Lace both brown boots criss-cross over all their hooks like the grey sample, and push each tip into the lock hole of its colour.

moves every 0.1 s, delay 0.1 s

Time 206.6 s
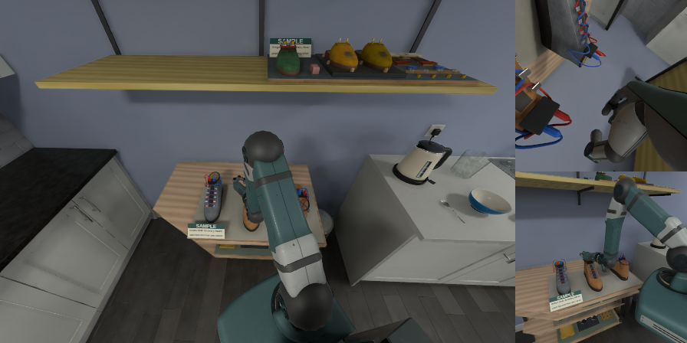C544 R481666406530514595406488531018t517524607i517570608m506543574e497571336 E475544

hold
R501494500497500502500
R501488500493501504500
R504482500489502507500
R506479499487503509500
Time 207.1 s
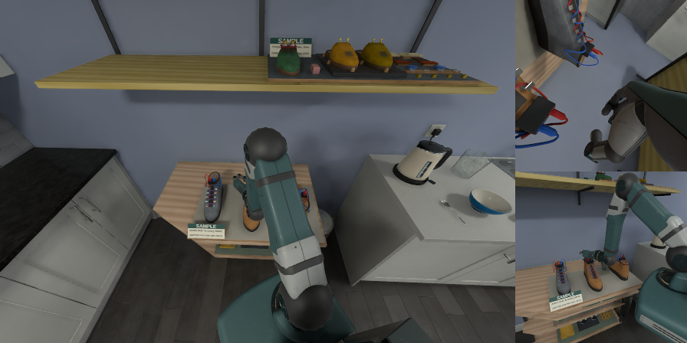C544 R481663406530521593407486533018t517524607i517570608m506543574e498567333 E475544

R510477498486504509500
R512478497485505509500
R514480497485506509500
R515481497485507510500
R516482497485508509500
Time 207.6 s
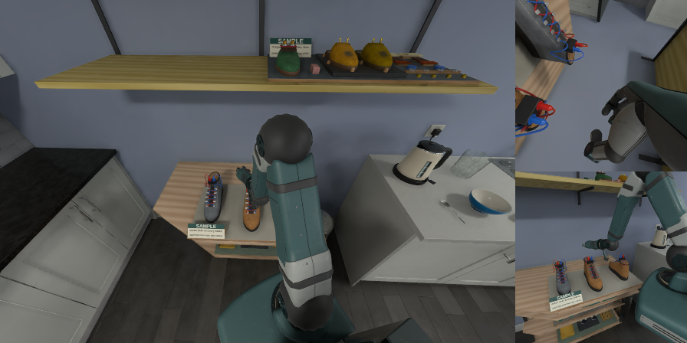C544 R487654405532548582413481545018t517524607i517570608m506543574e506551317 E475544

R516482497485508509500
R516483497486509509500
R516484497486509508500
R516485497485509508500
R516485497485510507500
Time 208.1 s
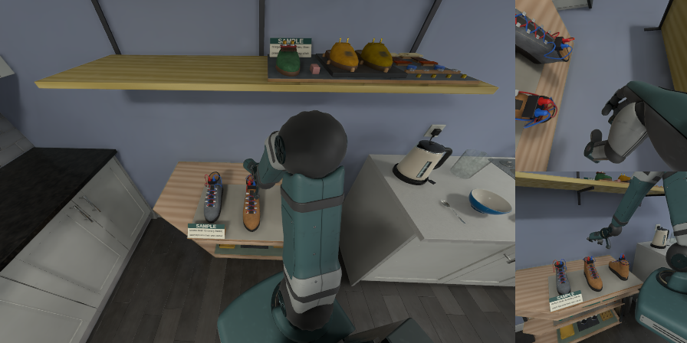C544 R495646402533572561424482563018t517524607i517570608m506543574e513542301 E475544

R516486497486510507500
R516487497486510506500
R515487497486510506500
R515487497486511506500
R515487497486511506500
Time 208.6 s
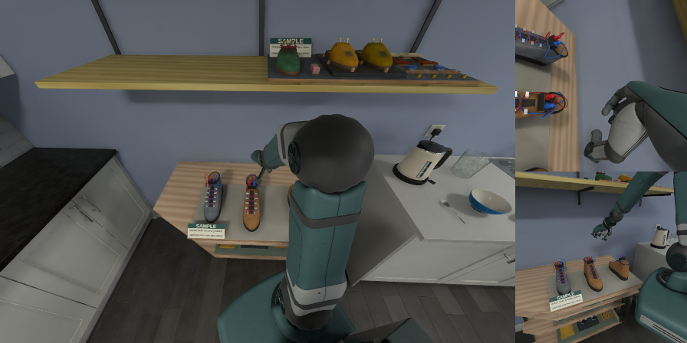C544 R502639399532588534439491579018t517524607i517570608m506543574e517539292 E475544

R515488497486511506500
R515488498486512505500
R515488498486512505500
R515488497487512505500
R514488497488511504500
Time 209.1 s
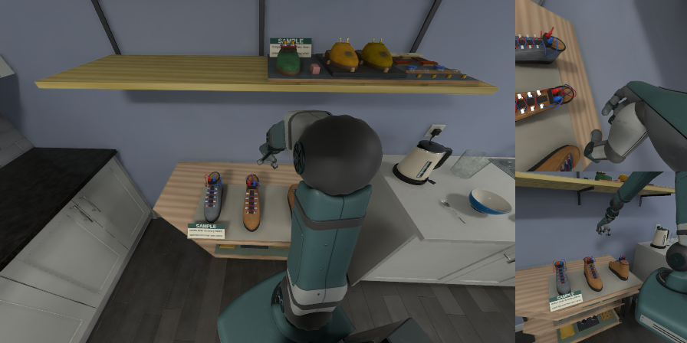C544 R509633397526596505457507590018t517524607i517570608m506543574e518539291 E475544

R512490497490510503500
R510493498492508503500
R506497499495504501500
R502499500
R501500500500500500500
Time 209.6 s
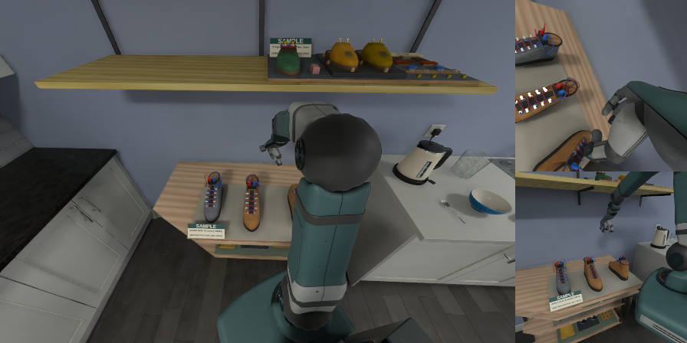C544 R513630395521597488468518593018t517524607i517570608m506543574e519539293 E475544

R500500500
hold
hold
hold
hold
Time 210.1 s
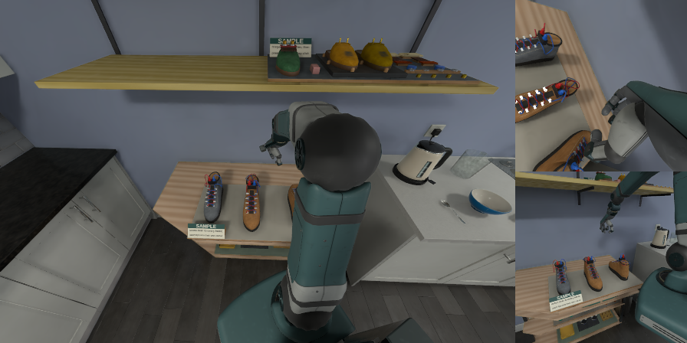C544 R513630395521597488468518593018t517524607i517570608m506543574e519539293 E475544

hold
hold
hold
hold
hold
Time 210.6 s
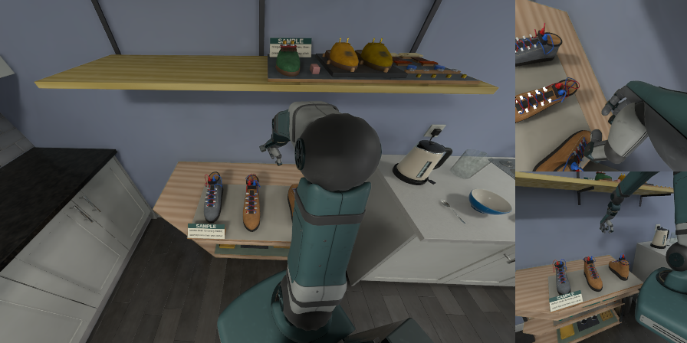C544 R513630395521597489468518593018t517524607i517570608m506543574e519539293 E475544

done
